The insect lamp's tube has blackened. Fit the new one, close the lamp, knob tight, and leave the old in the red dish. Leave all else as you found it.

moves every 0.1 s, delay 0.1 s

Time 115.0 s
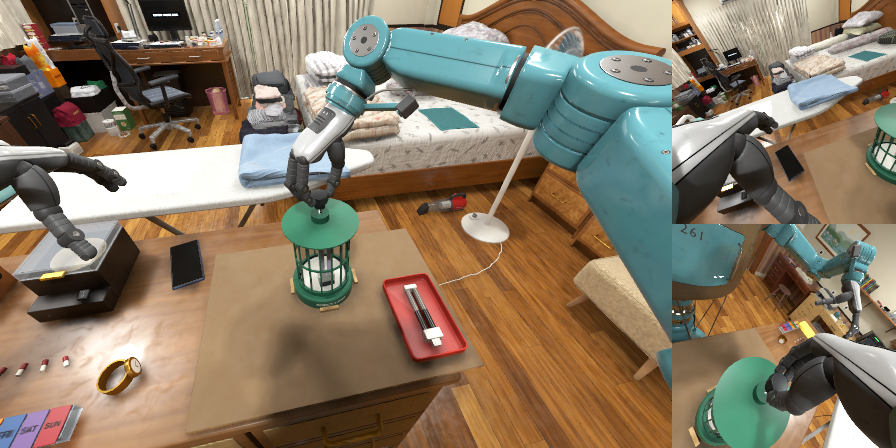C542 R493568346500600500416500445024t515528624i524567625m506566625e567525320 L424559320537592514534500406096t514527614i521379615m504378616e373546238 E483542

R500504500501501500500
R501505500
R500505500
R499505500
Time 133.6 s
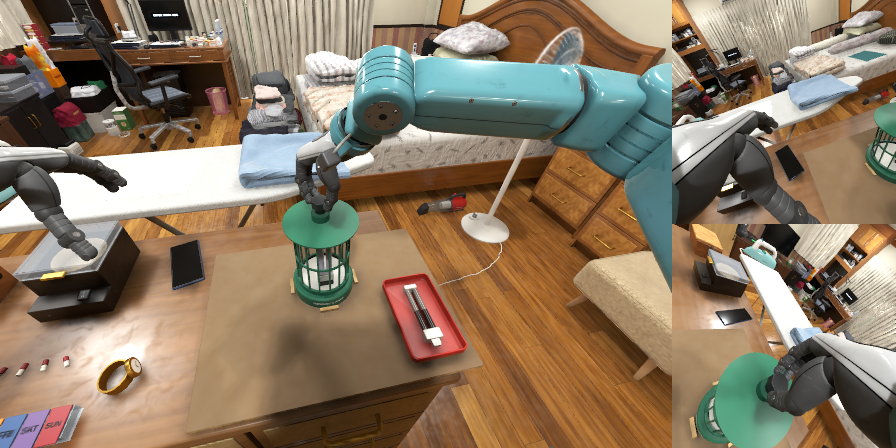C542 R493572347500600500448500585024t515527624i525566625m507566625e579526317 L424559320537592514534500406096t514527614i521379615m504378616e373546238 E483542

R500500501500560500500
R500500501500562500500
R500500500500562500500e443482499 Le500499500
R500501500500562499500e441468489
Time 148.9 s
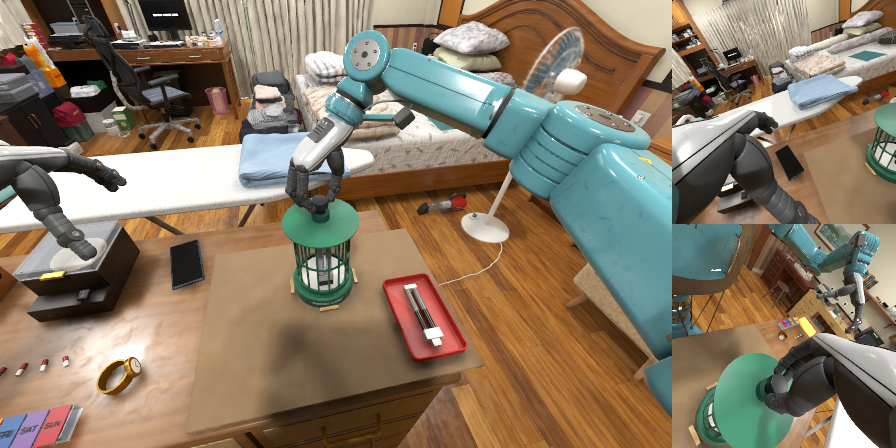C542 R493572347500600500413500451028t515523624i524566625m507565626e569537321 L424558320537592514534500406096t514527614i521379615m504378616e373547238 E483542

R501501501500535500500t501515497i499492499m499496498
R501500501500546500500t502513497e535487490
R500500500500551500500t503513497i498492498m500495498
R500500500500550501500t503514496i498491497
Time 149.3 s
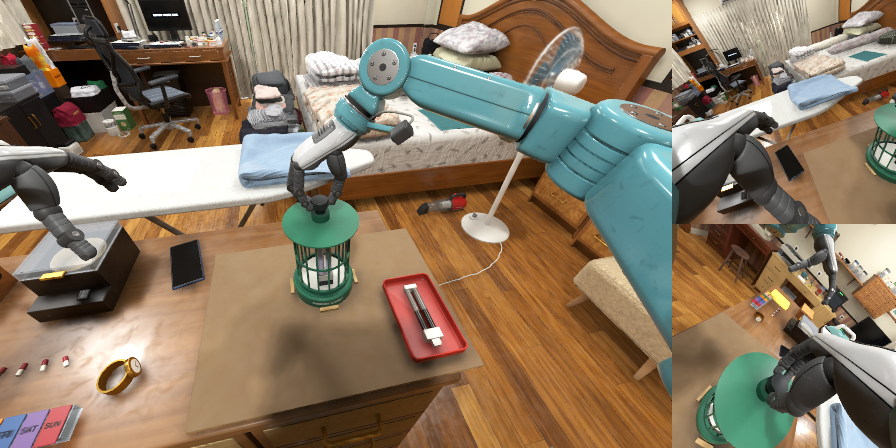C542 R493572347501600500400501504024t514526624i525565626m506565625e581533318 L424559320537592514534500406096t514527614i521379615m504378616e373547238 E483542

R500501500500549501500t503515496i498490497m500494498
R500501499500549500500
R499500499500549500500e485494504
R499500500500552500500 Le500497500
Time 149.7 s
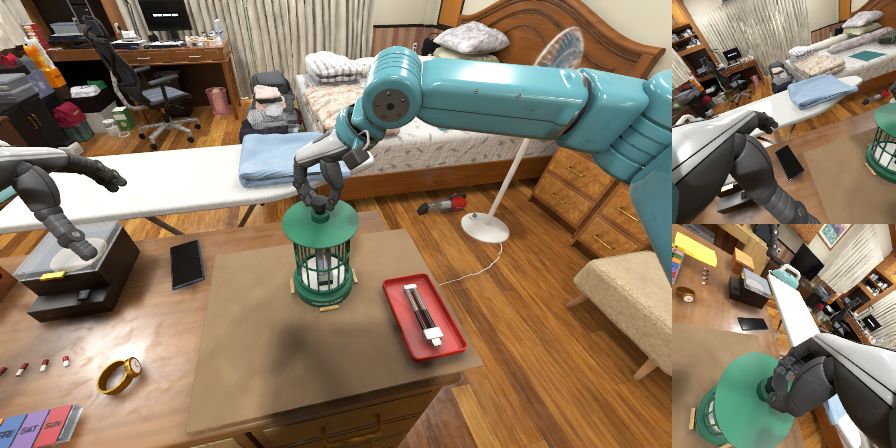C542 R493572347500600500427500568024t513526624i524565625m506565625e582527317 L424559320537592514534500406096t514527614i521379615m504378616e373547238 E483542

R499501500500556500500
R499500500500559500500e454483506
R499500500500560500500t505515496m500495498
R499501500500559499500e444485500 Le500501500
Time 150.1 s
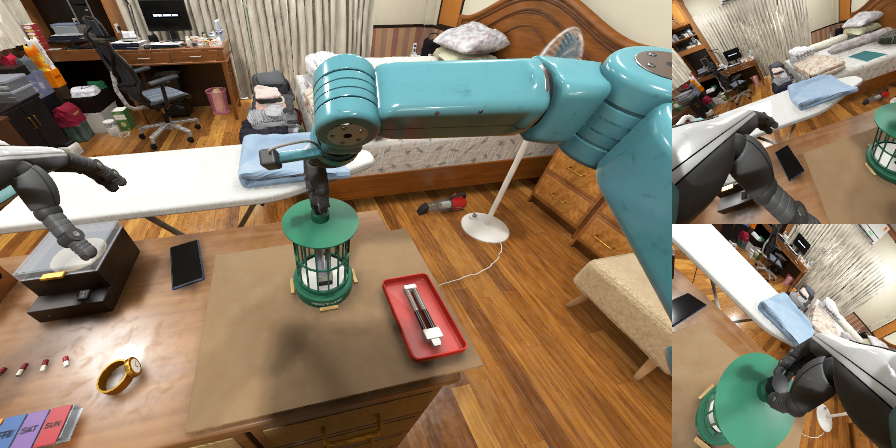C542 R493572347499600500498500600024t513526624i524565625m506565625e564522319 L424559320537592514534500406096t514527614i521379615m504378616e373546238 E483542

R499501500499559499500e442472491
R499501500500559499500e442471485
R499500500500558499500e447482484
R499500500500541499500e463492488
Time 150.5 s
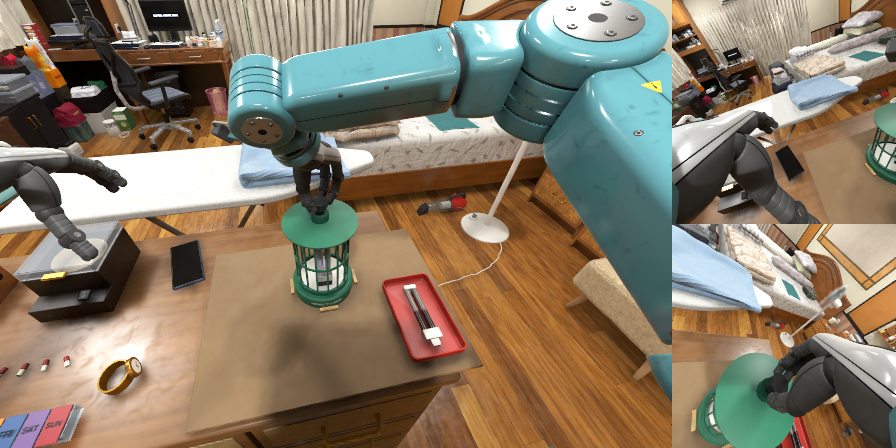C541 R493572347500600500573500568024t514526624i524564625m506565625e542513315 L424559320537592514534500406096t514527614i521379615m504378616e373546238 E483542

R499500501500518500500
hold
hold
hold
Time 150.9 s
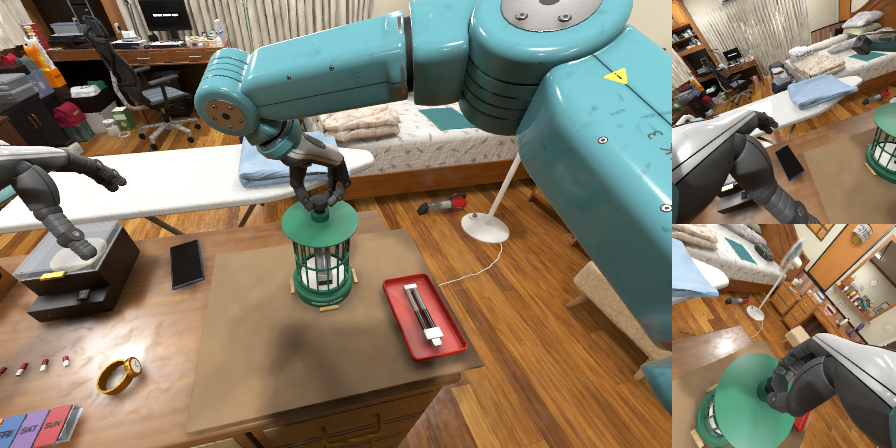C542 R493572347500600501588500547024t514526624i524565625m506565625e538512313 L424558320537592514534500406096t514527614i521379615m504378616e373546238 E483542

hold
R500500500499498500500t503510498i499494498m500497499
R499500500499494500500t501502500i500499500m500499500
R499500500500483500500t500499500i500501500m500501500
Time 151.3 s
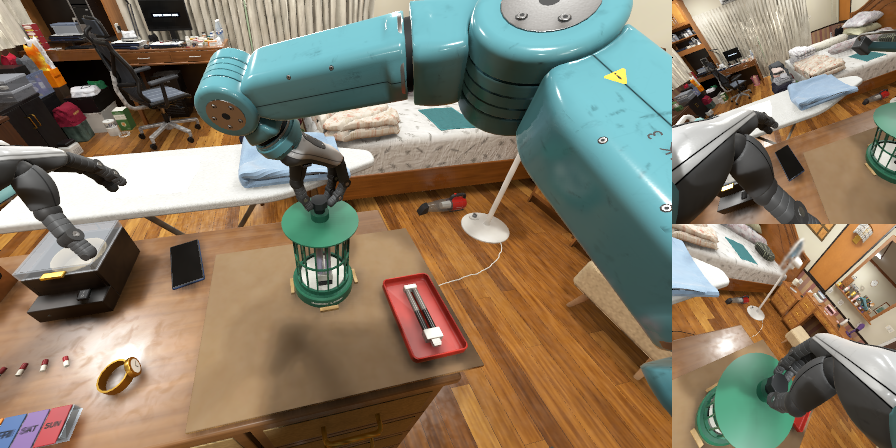C542 R493572347500600500587500549024t514526624i524565625m506565625e539511313 L424558320537592514534500406096t514527614i521379615m504378616e373546238 E483542

R500500501500470500500t500498500i500501500m500502500
R500501501500456500500t500498500i500502500m500502500
R500501500500445500500t500498500i500503500m500502500e546491502
R500500499500440500500t500496500i500507500m500505500
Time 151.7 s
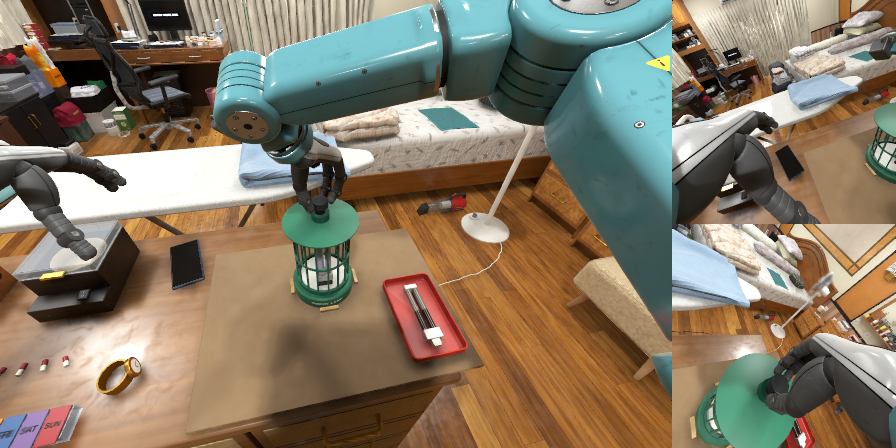C542 R493572347500600500553500585029t515523624i524567626m506567625e553508314 L424558320537592514534500406096t514527614i521379615m504378616e373546238 E483542

R500499499499440500500m500505500
R500501500499440500500t501498500e555513500
R501501501499441501500t501500500
R501500500499445501500i499500500
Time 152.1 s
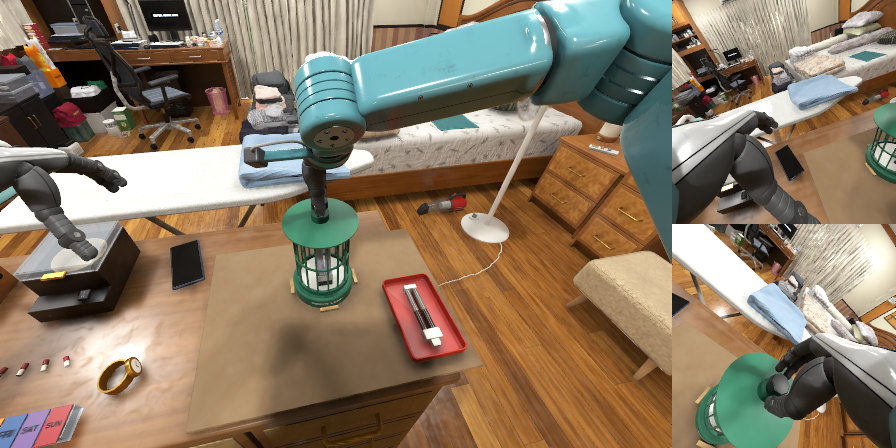C542 R492573347501600500469500595038t515520624i524573626m506572625e575513315 L424559320537592514534500406096t514527614i521379615m504378616e373546238 E483542

R501499500500450501500e529518498
R500500501500453501500
R500500501500455500500
R500500501500455500500e499533509
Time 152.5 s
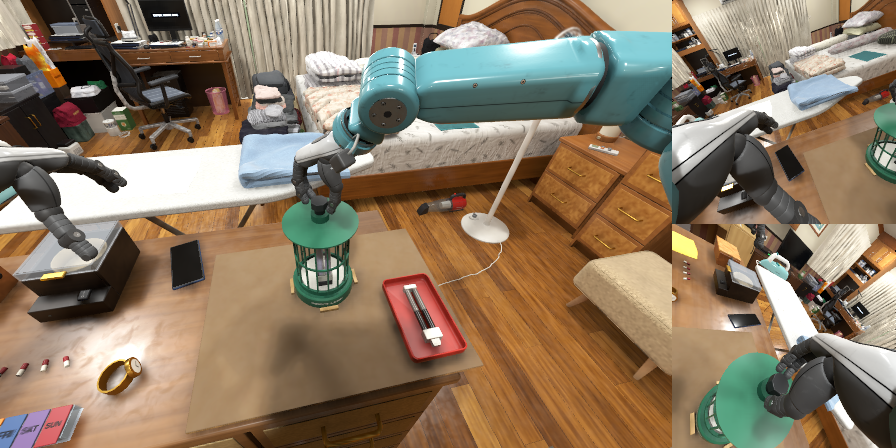C542 R493573347500600500414500550037t515520624i524573626m506572625e583521315 L424559320537592514534500406096t514527614i521379615m504378616e373546238 E483542

R500500501500452500500e489545513
R500502501500448500500
R500501500500444500500
R499500499500441500500
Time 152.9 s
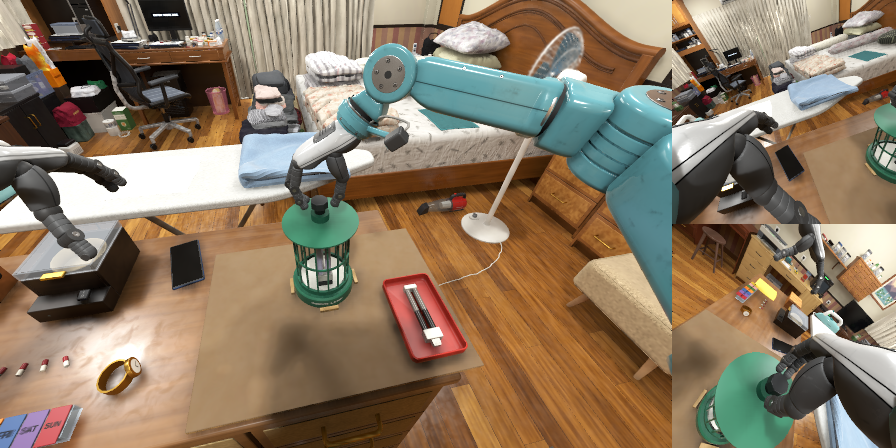C542 R493572347500600500402500482037t515520624i523573626m506572625e574535320 L424559320537592514534500406096t514527614i521379615m504378616e373546238 E483542

R499500499500452500500
R499500500500475500500
hold
hold
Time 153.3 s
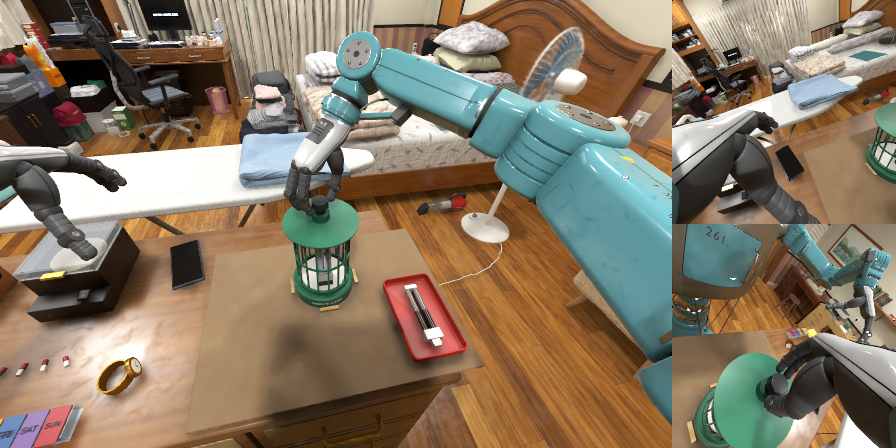C542 R493572347499600499425499434037t515520624i523573626m506572625e562537322 L424559320537592514534500406096t514527614i521379615m504378616e373546238 E483542

R501500500
hold
R500500500
Rt500502500i500497500m500498500
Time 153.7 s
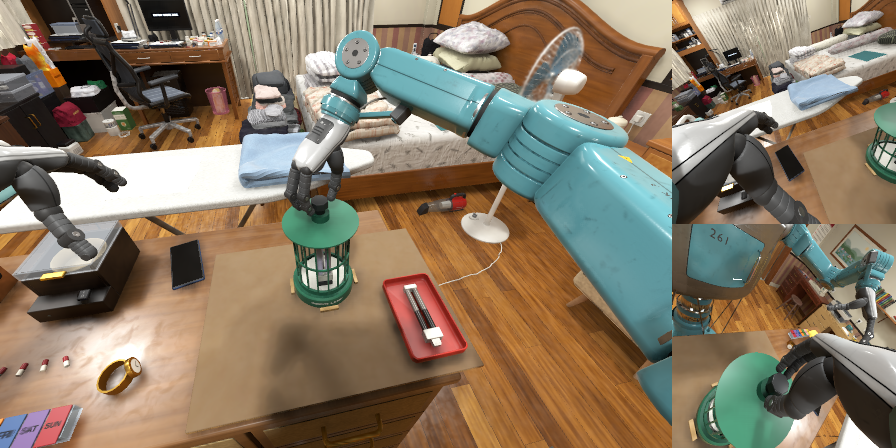C542 R493572347500600499425500434037t515520624i523573626m506572625e562537322 L424559320537592514534500406096t514527614i521379615m504378616e373546238 E483542

Rt500505500i500495500m500496500
R500500500500501500500i500494500m500496500
R500499500500502500500t500504500i500494500m500496500
R501499500501503500500t500504500i500494500m500496500
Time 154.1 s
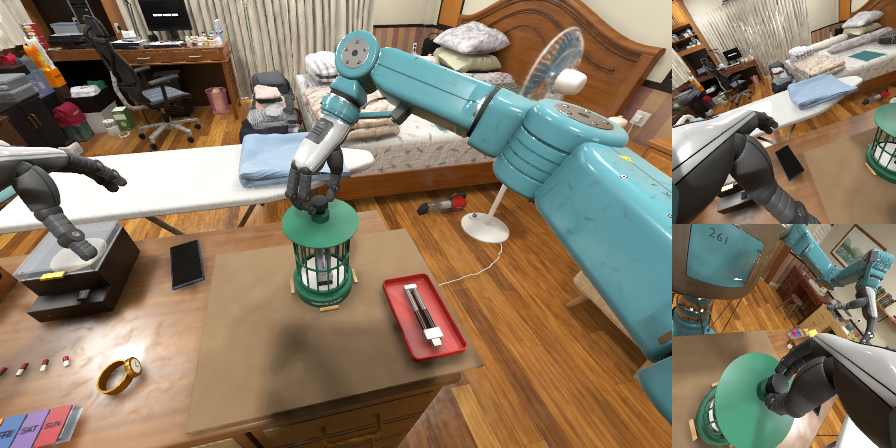C542 R493572347500600499424500435029t515524624i523568626m506569625e562537322 L424559320537592514534500406096t514527614i521379615m504378616e373546238 E483542

R500499500501505500500t500499500i500499499m500496500
R500500500500508500500i500500499m500498500
R500500500499516500500t500506499i500495499m500498499
R501500501500526500500t501512497i499492498m500496498
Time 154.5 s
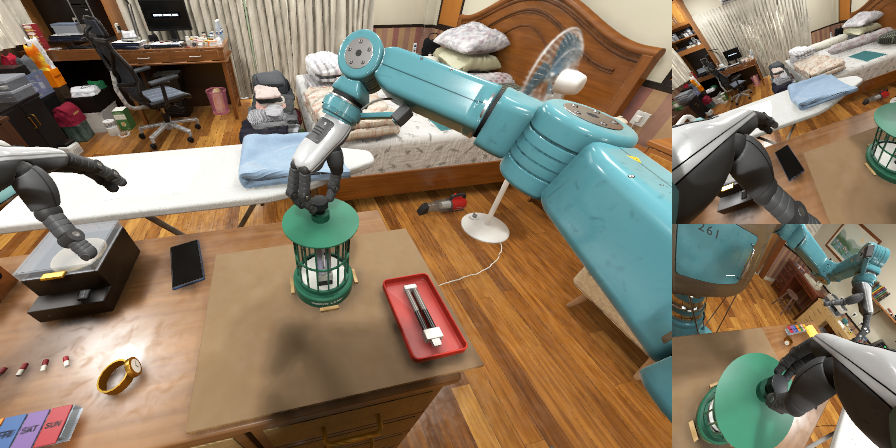C542 R493572346500600500418500442028t515524624i524567625m506566625e566537321 L424559320537592514534500406096t514527614i521379615m504378616e373546238 E483542

R501500501500540500500t501513497e537494493
R501500500500550500500i499492498m500495498
R501500500500553500500t502513497m500494498
R500500500500551501500t503514497i498491498
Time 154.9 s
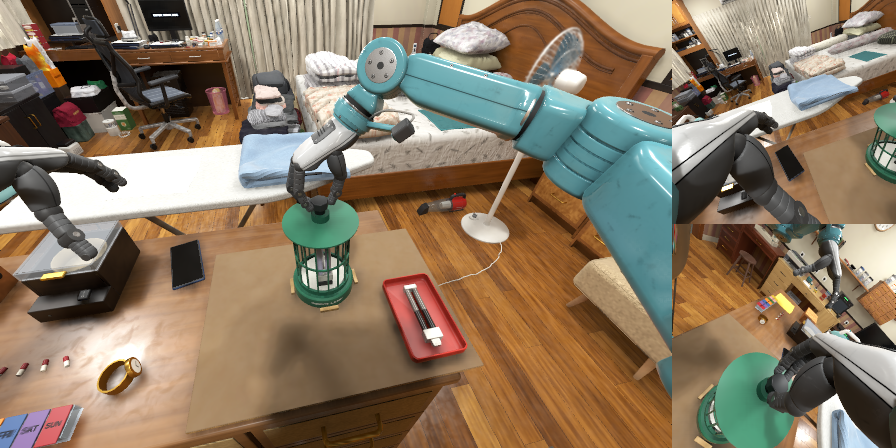C542 R493572347501600500400501499024t514527624i524565625m506566625e581533318 L424559320537592514534500406096t514527614i521379615m504378616e373546238 E483542

R500500500501549501500
R500500500501549500500
R500500500500550500500e491488501
R500500500499553500500
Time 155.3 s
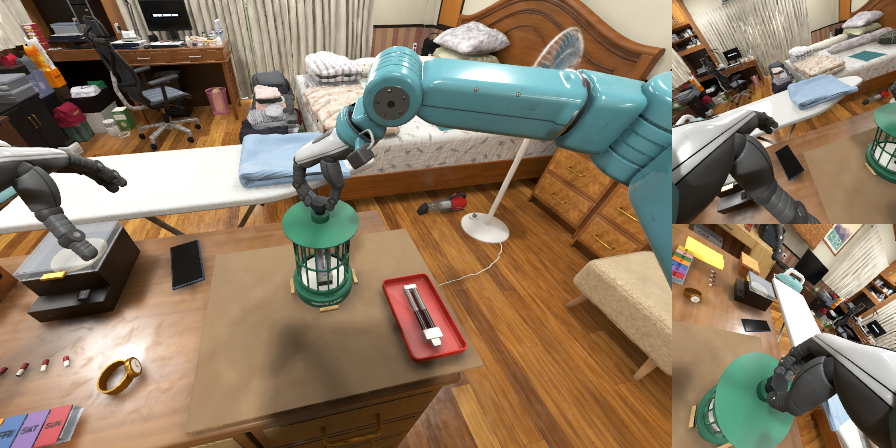C542 R493572347501600500424500565024t515527624i524566626m506566625e582527317 L424559320537592514534500406096t514527614i521379615m504378616e373546238 E483542

R500501500500558501500
R499501500500561500500e454485507
R499500500500561500500e446483504 Le499500500
R499500500500561499500e443484500 Le499500500
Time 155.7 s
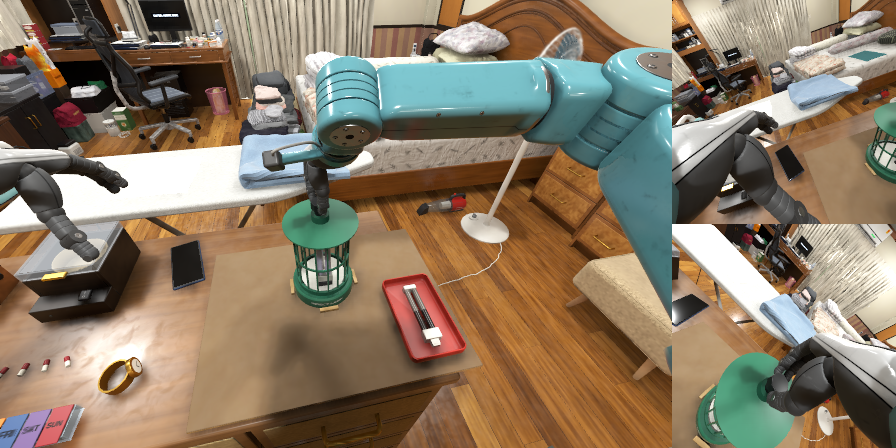C542 R493573347500600499496501600024t515527624i524565626m506566625e565522319 L424559320537592514534500406096t514527614i521379615m504378616e373546238 E483542

R500501500500561499500e441476492
R500501500500562499500e443475486
R500500500500559500500e446483485
R499500500500539500500
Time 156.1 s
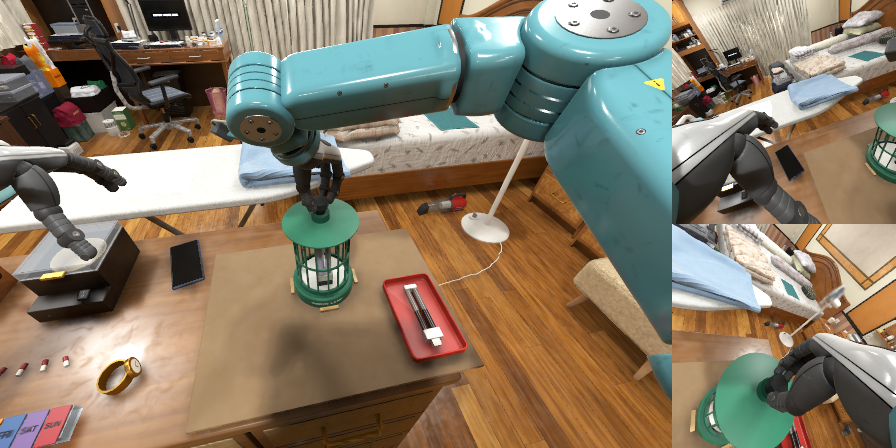C542 R493572347500600500575500566024t515526624i524565626m506565625e542513315 L424558320537592514534500406096t514527614i521379615m504378616e373546238 E483542

R499500500500516500500
Re496498498
R500500500t503512497m500496499
Rt503510498i499493498m500497499
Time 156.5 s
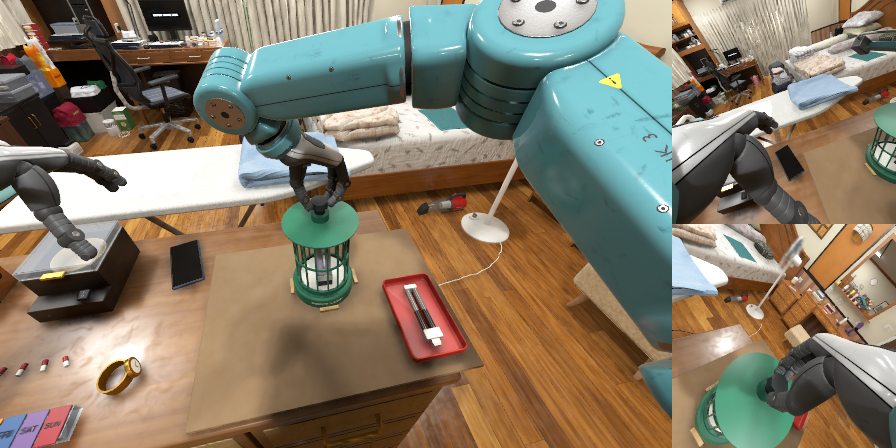C542 R493572347500600500589500546024t514526624i524565626m506565625e538512313 L424559320537592514534500406096t514527614i521379615m504378616e373546238 E483542

hold
Rt502508498i499494498m500497499
R500500500500498500500t501503500i500498500m500499500
R500500501500495500500t500499500i500501500m500501500
R500500501500484500500i500501500
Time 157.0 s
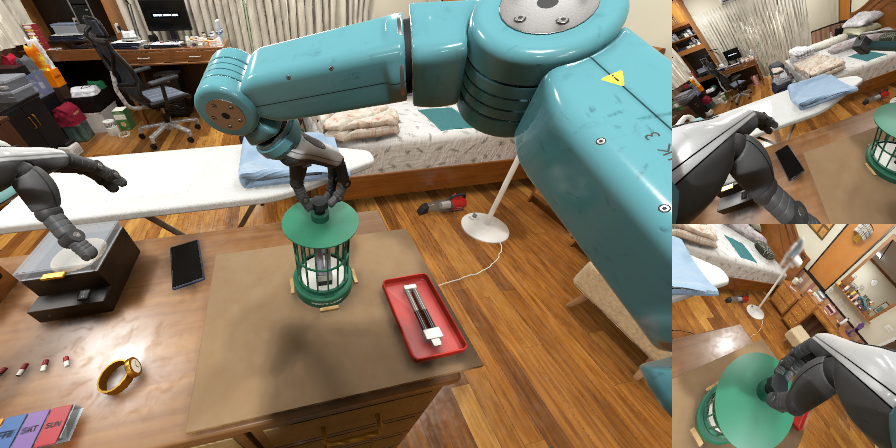C542 R493572347500600500588500548026t515525625i524566626m506566625e539512313 L424559320537592514534500406096t514527614i521379615m504378616e373546238 E483542

R500501500500471500500t500499500i500502500m500502500
R500500500500459500500t500498500i500503500m500503500
R500500500500451500500t500495500i500506500m500505500e541492502
R500500500500447500500m500505500
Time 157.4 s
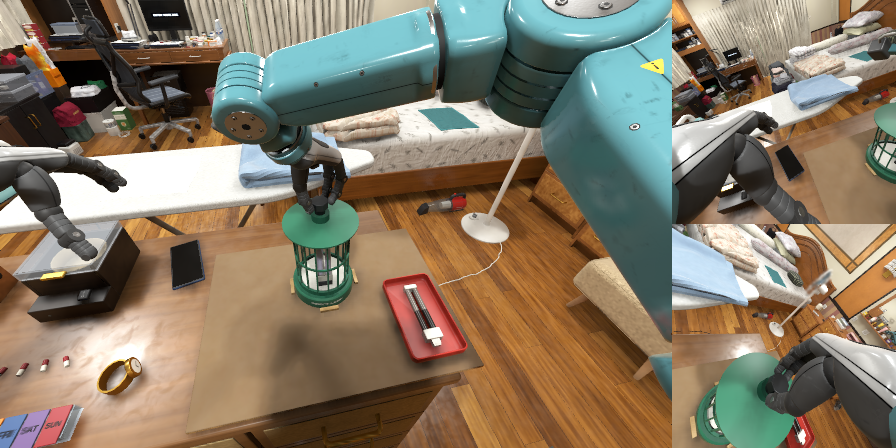C542 R493572347500600500557500582031t515523625i524568626m506569625e551509315 L424559320537592514534500406096t514527614i521379615m504378616e373546238 E483542

R500500500500447501500t500498500e550499500
R501500500500447501500
R501500499499447500500
R500500500499447500500
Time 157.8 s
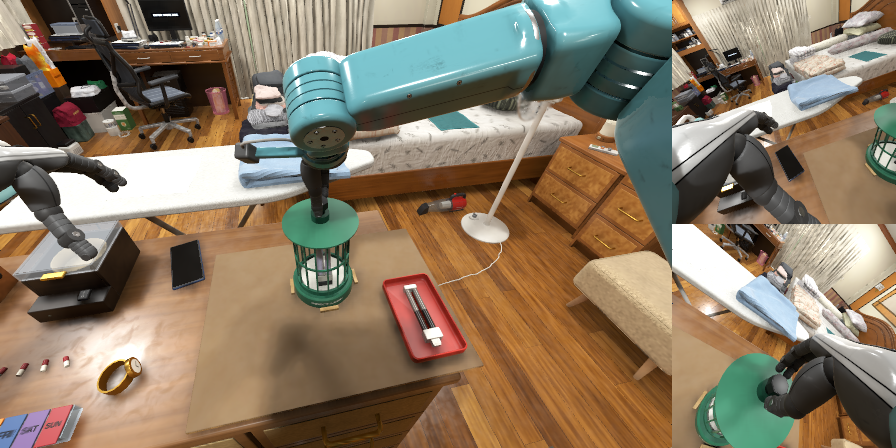C542 R493572347500600500482500598038t515520625i524573626m506573625e572512315 L424559320537592514534500406096t514527614i521379615m504378616e373546238 E483542

R500500501500448500500e535519498
R501501501500451501500
R500500501500454501500
R500500501500455500500
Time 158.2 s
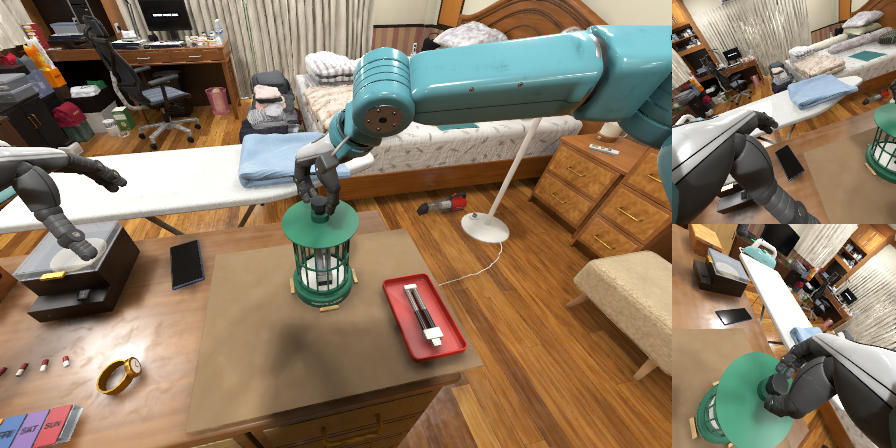C542 R493572346500600500421500561038t515520625i524573626m506573625e583520314 L424559320537592514534500406096t514527614i521379615m504378616e373546238 E483542

R500500501500455500500e497532509
R500500500500458500500e490536511
R500501500500473500500
R500501500500489500500
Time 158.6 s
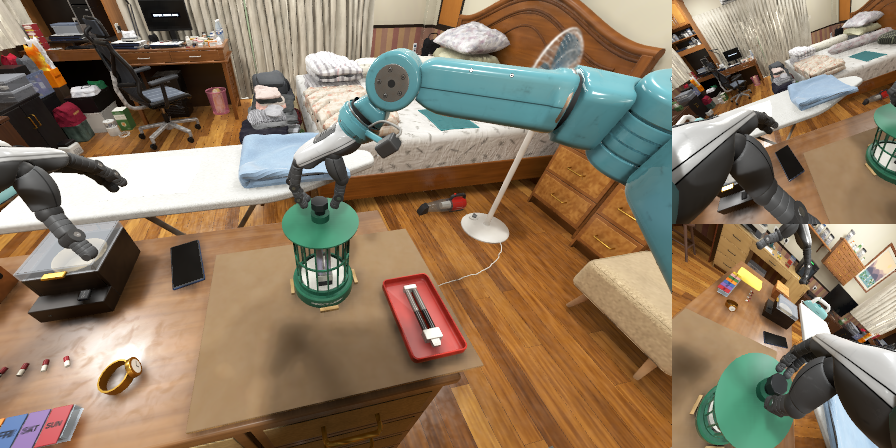C542 R493572347500600500400500506038t515520625i524573626m506573625e581532318 L424559320537592514534500406096t514527614i521379615m504378616e373546238 E483542

hold
hold
R500500500500501500500t500505500i500496500m500497500
R500500500500502500500t500507500i500494500m500495500
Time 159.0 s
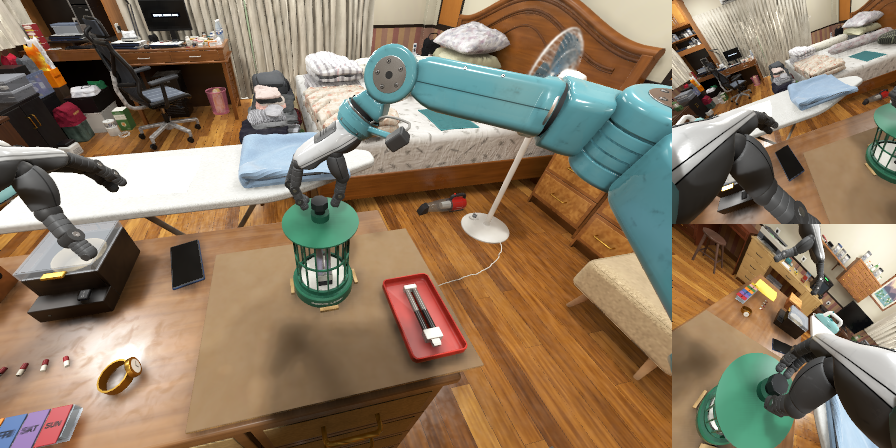C542 R493572347500600500400500502038t515520625i524573626m506573625e581532318 L424559320537592514534500406096t514527614i521379615m504378616e373546238 E483542

R500499500500503500500i500494500m500495500
R501500500500503500500t500506500i500494500m500495500
R500500500500502500500t500500499i500494500m500495500
R500500500500502500500t500502500i500498500m500499500
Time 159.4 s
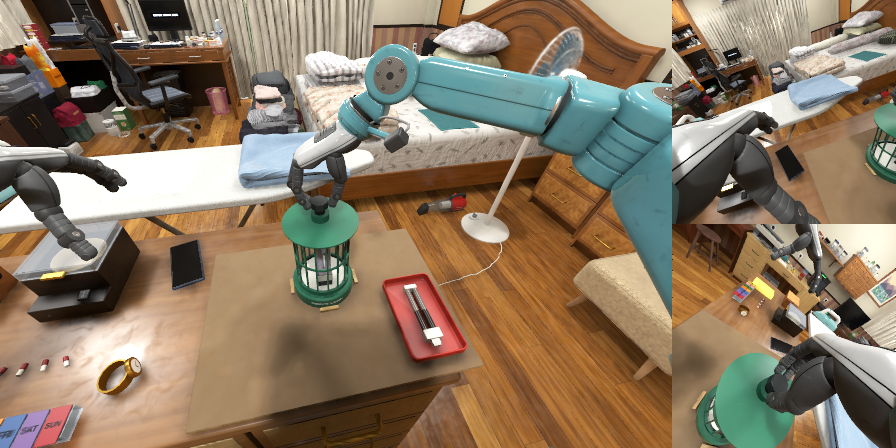C542 R493572347499600500400499505026t515526625i524567626m506568626e581531318 L424559320537592514534500406096t514527614i521379615m504378616e373546238 E483542

R500500500500503499500t501512497i499494498m500495498
R501500500500505499500t503524493i498490496m499492496
R501501500500509500500t504530489i497485495m499487495
R500501500500513501500m499488495
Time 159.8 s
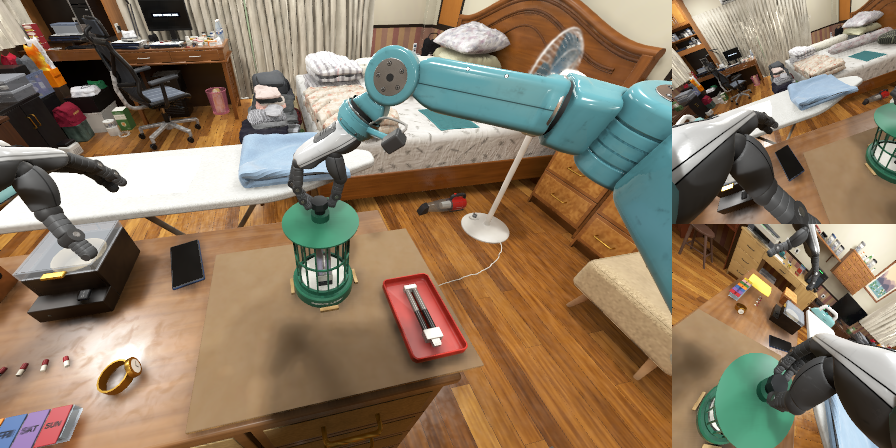C542 R493572346500600500401500511024t514528624i524566626m506566625e582531317 L424559320537592514534500406096t514527614i521379615m504378616e373546238 E483542

R500502500501516500500i498484495m500487495
R500503500500518500500i498484495
R500505501500519500500
R500506501500520500500e500490498
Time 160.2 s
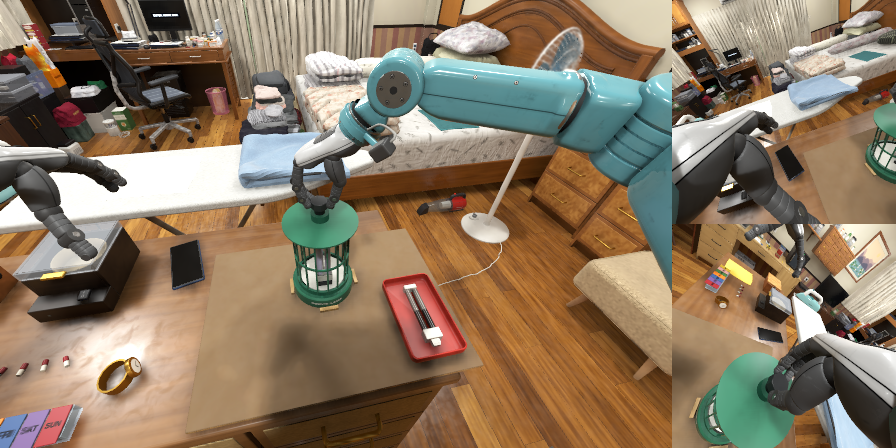C542 R493572347499600500406499534023t514528624i525565626m506566625e584528316 L424559320537592514534500406096t514527614i521379615m504378616e373546238 E483542

R500506500500523499500
R500506500499526499500
R500506501499527499500
R500506501500528499500
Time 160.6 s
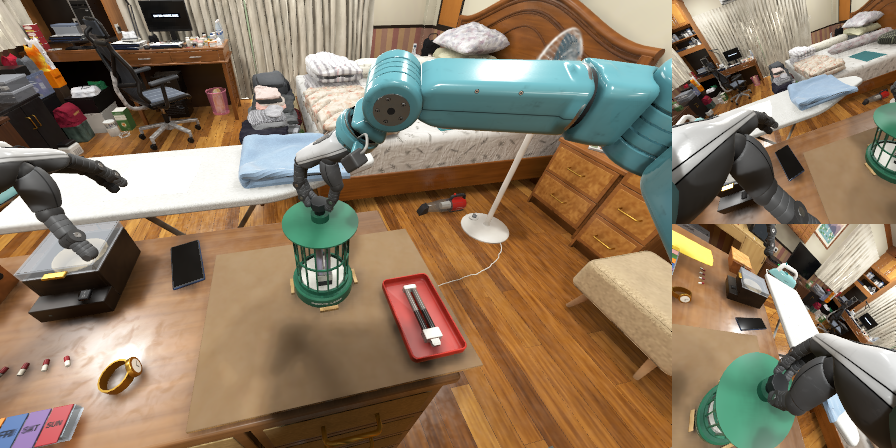C542 R493573347499600500423499564023t514528624i525565625m506566625e583524316 L424559320537592514534500406096t514527614i521379615m504378616e373546238 E483542

R500506501500528499500
R500506501500528500500e485490502
R501506501499528500500
R501505501499528499500
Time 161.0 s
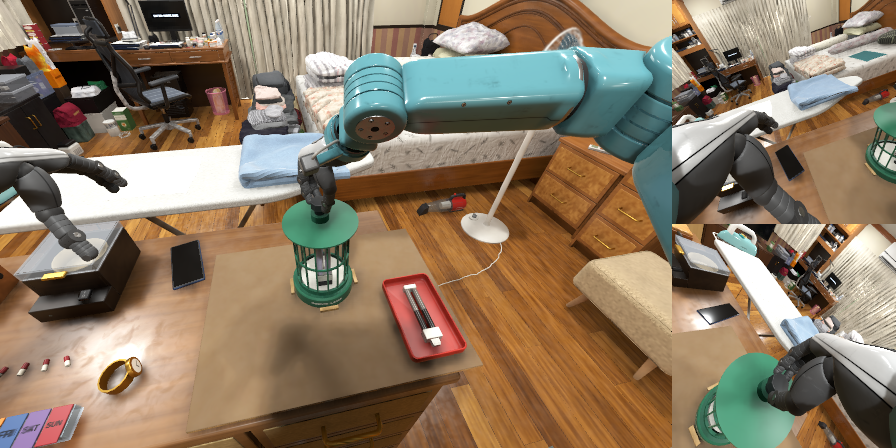C541 R493573347499600501454499589023t514528624i525565625m506566625e577519317 L424559320537592514534500406096t514527614i521379615m504378616e373546238 E483542

R501506501499528499500
R501506501500528499500
R501505501500529499500t507529490
R501505501499529499500e472496502
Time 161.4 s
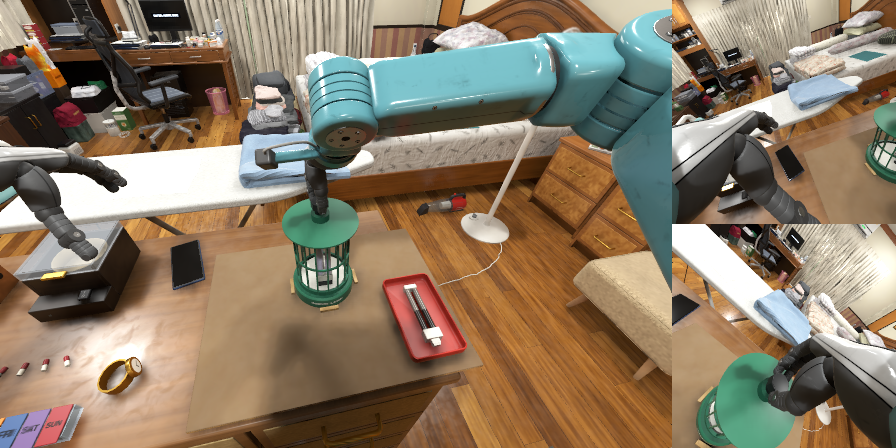C541 R493573347499600501492499600023t513528624i525565625m507566625e567517318 L424559320537592514534500406096t514527614i521379615m504378616e373546238 E483542

R501506501499528499500e472496501
R501506501499528499500e472497500
R501505500499529499500e472500500
R501505500499529499500e473502500
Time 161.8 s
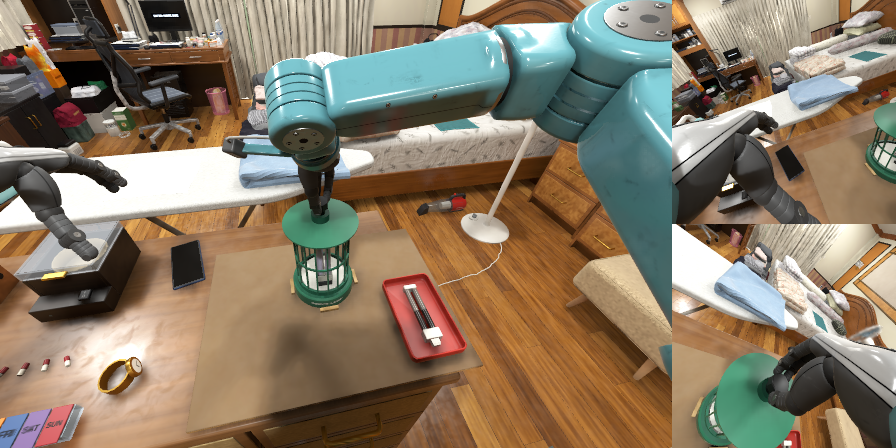C541 R493572347499600500532500595023t512528624i525564625m507566625e556515318 L424558320537592514534500406096t514527614i521379615m504378616e373546238 E483542

R501506500499528499500e473497497
R502506500499528499500t510529489e472490493
R501505500499529499500e472491492
R501505500499529499500e474499495
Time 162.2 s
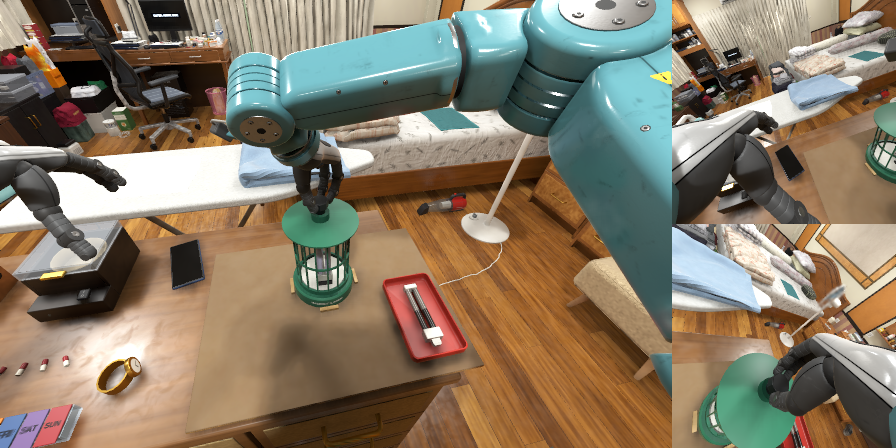C542 R493572347499600500566500575022t511528624i525564625m507566625e546511315 L424558320537592514534500406096t514527614i521379615m504378616e373545238 E483542

R502505500500529499500t512529489e477507498
R502505500499529499500e478505496
R501505499499529500500e476503495
R500505499499527500500t514529489e480506496
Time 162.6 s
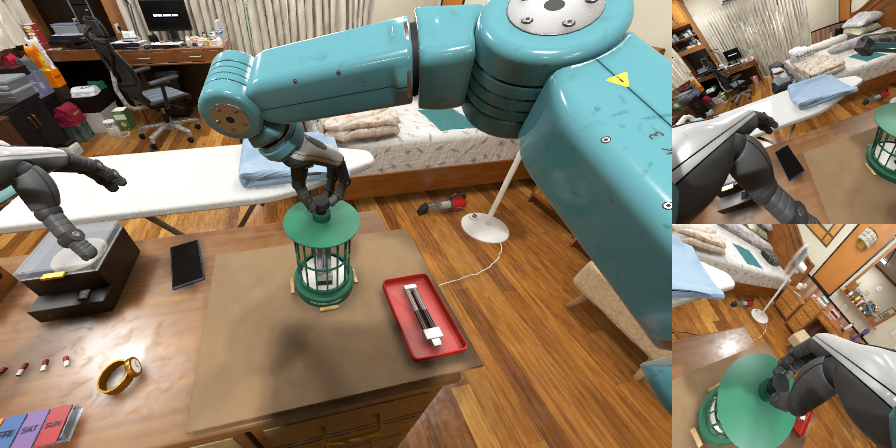C542 R493572347500600501590500543022t510528624i525564625m507567625e536512313 L424559320537592514534500406096t514527614i521379615m504378616e373546238 E483542

R500505498499517500500
R500505498
Rt516529489i496486495m498485494
hold
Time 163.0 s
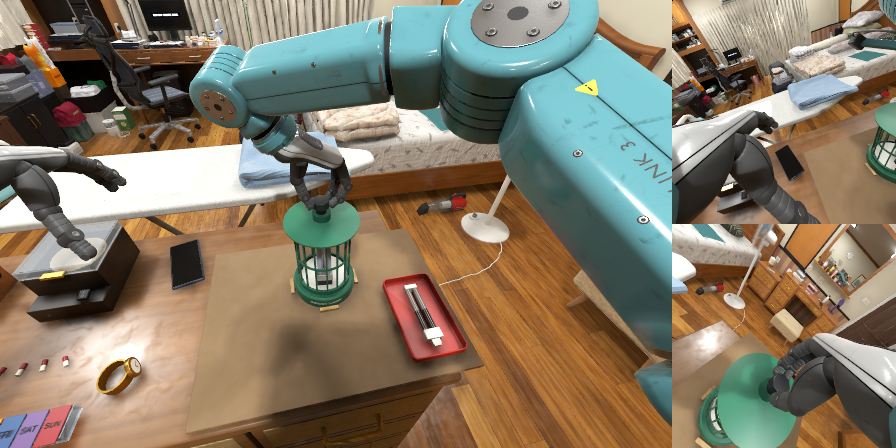C542 R493572347500600501597500524022t510528624i525564625m507567625e534513312 L424558320537592514534500406096t514527614i521379615m504378616e373546238 E483542

hold
R500500500500500500500
hold
hold
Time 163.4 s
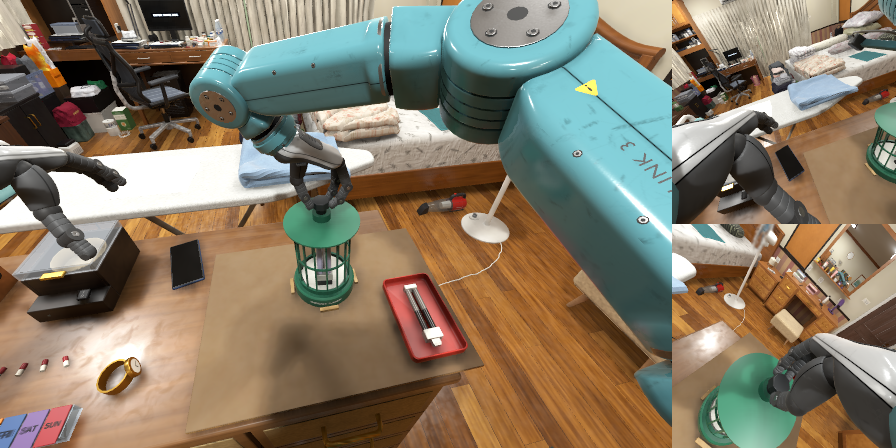C542 R493572347500600502597500525022t513528624i525564625m505566625e534513312 L424558320537592514534500406096t514527614i521379615m504378616e373546238 E483542

Rt514530489i496485495m501487495
R500500500500500500500
hold
hold
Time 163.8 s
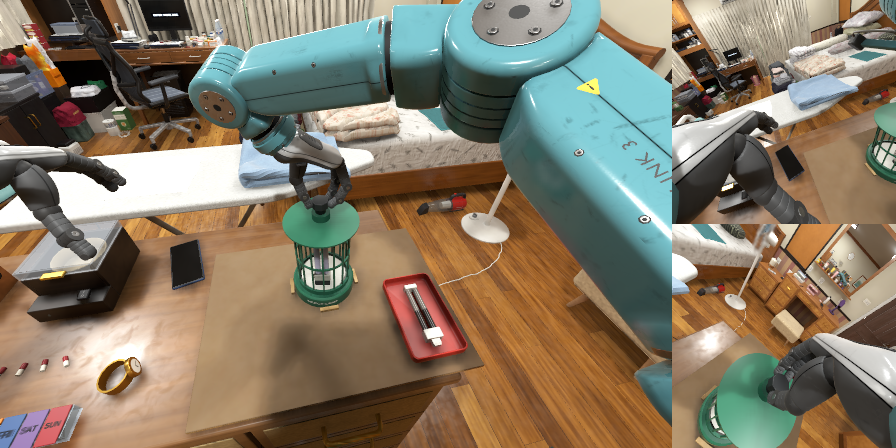C542 R493572347500600502597500526023t515528624i524565625m506566625e534513312 L424558320537592514534500406096t514527614i521379615m504378616e373545238 E483542

hold
R501501501t510528489m500488495
R501503500499500500500t505514496i499493498m500494498
R501505500498497499500t499500500i500501500m500500501
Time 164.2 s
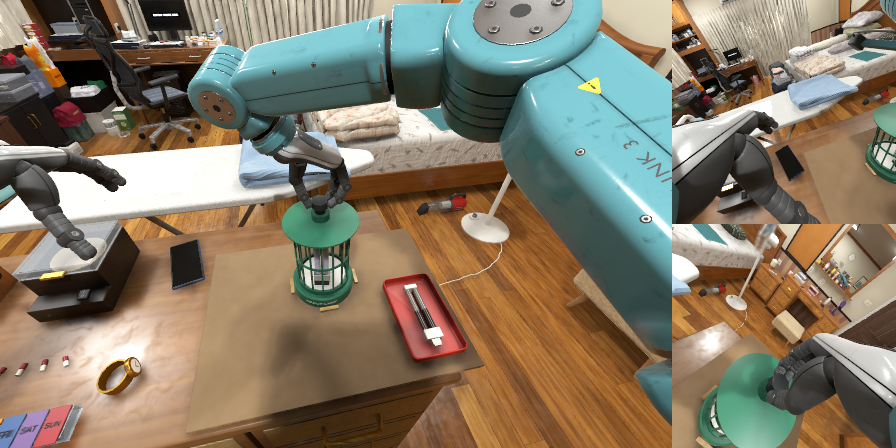C542 R493572347499600502596500526023t516528624i524565625m506566625e534513312 L424558320537592514534500406096t514527614i521379615m504378616e373545238 E483542

R501505500498492499500t500499500m500501500
R501502500499489500500t500499500i499502500m500502500
R501494499500489500500t500499500i500502500m500503500
R501485499500492500500t500498500i500503500m500504500
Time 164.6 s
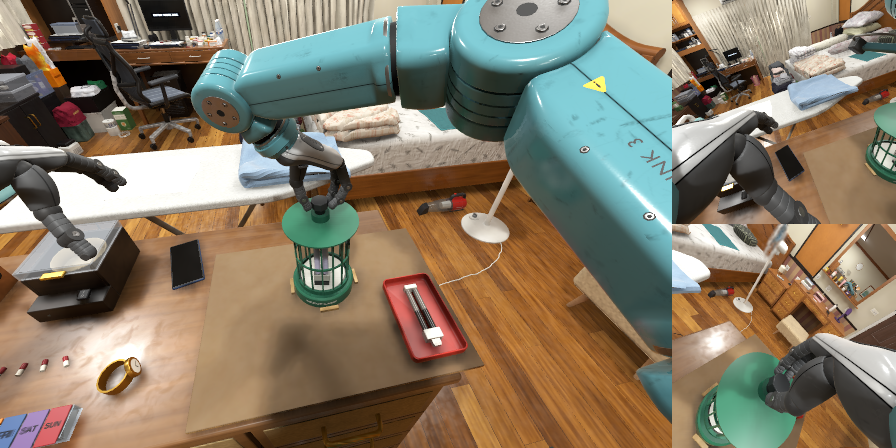C542 R493573347500600500593500538028t516524625i524567626m506567625e537512313 L424558320537592514534500406096t514527614i521379615m504378616e373546238 E483542

R503477498500496500500t500493499i500509500m500509500
R509474497502499501500t499487499i500513500m500513500e512481494
R522477493505502502500i500512500e523472491
R535481488509505503500t500493500e537468489
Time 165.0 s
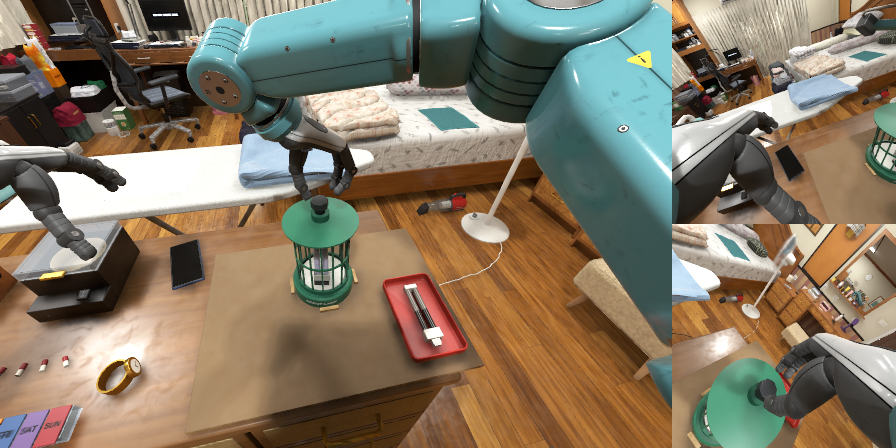C542 R496563346499600503591500542047t515515624i524577626m506578625e543504310 L424558320537592514534500406096t514527614i521379615m504378616e373545238 E483542

R545485484511506503500e545466484
R550487483512506504500t500500501e549471482
R552488483512507504500t500501500e552479482
R552488482512507504500t500501500
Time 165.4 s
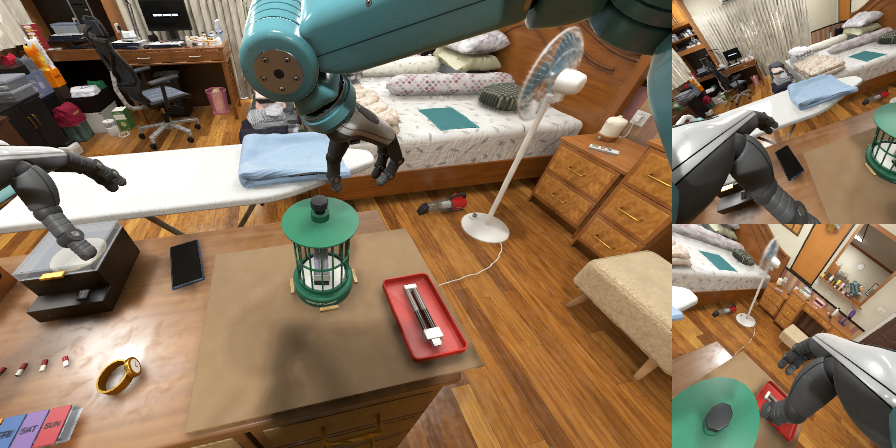C542 R515557340494598520594499535056t515511624i524582626m506582625e563492303 L424558320537592514534500406096t514527614i521379615m504378616e373546238 E483542

R551488483512507503500
R547489484511506503500
R536492488508505502500e535497483
R524495492505504501500e518488479
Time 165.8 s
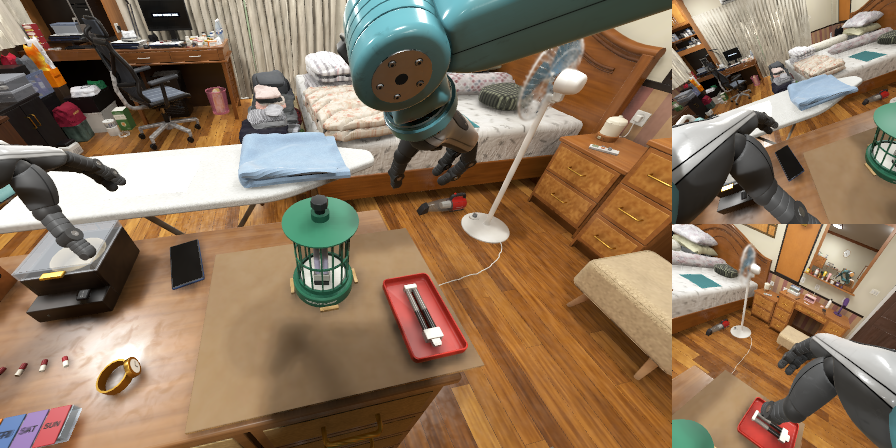C542 R535552334491593536597499526055t515512624i524582626m506582625e583489296 L424558320537592514534500406096t514527614i521379615m504378616e373545238 E483542

R512497497503502500500e505487483
hold
hold
hold
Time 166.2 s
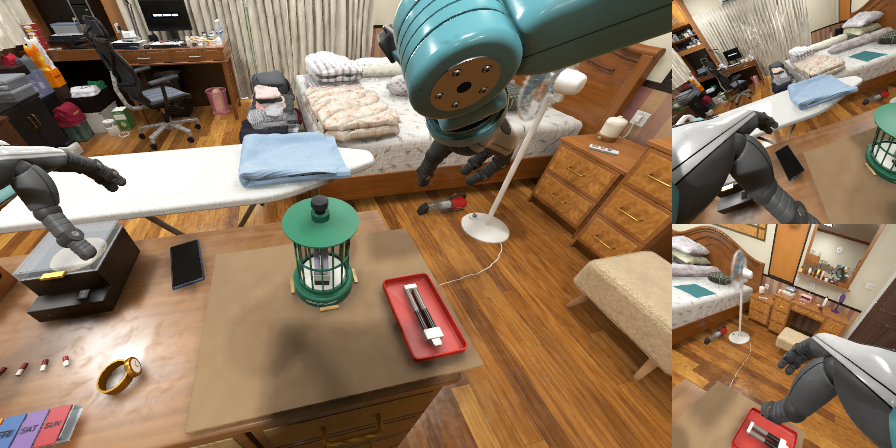C542 R539551332491591540597499523055t515512624i524582626m506582625e584486291 L424558320537592514534500406096t514527614i521379615m504378616e373546238 E483542

hold
hold
hold
hold
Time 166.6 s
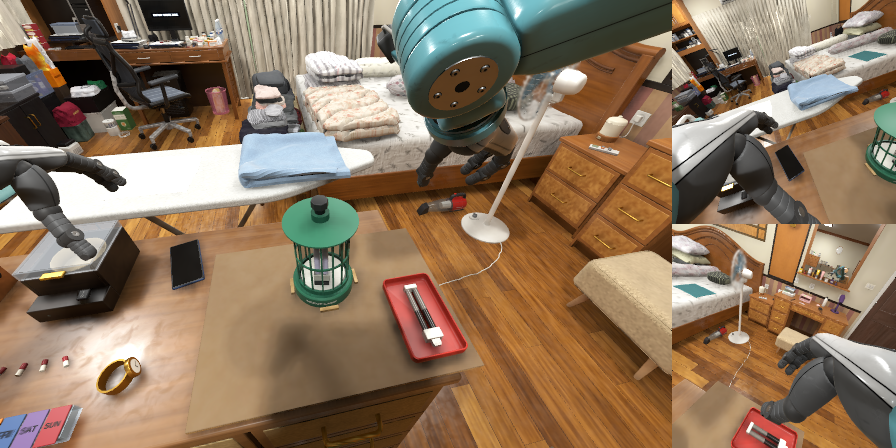C542 R539551332492591540597499523055t515512624i524582626m506582625e584486291 L424558320537592514534500406096t514527614i521379615m504378616e373546238 E483542

hold
hold
hold
hold
